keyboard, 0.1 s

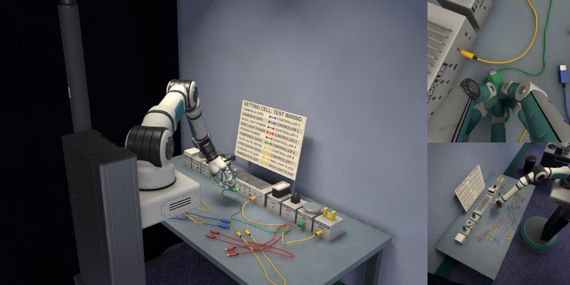R 75 817 1658, 52 84 -17, -85 49 -18, 7, tips 0 -11 146, 7 -2 144, 8 9 147, -7 9 146, -8 -3 145. Base. Camera 1748, 0 34 94, 100 0 0

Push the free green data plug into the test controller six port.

> d6 f5 w5 k4 q5 l1 x7
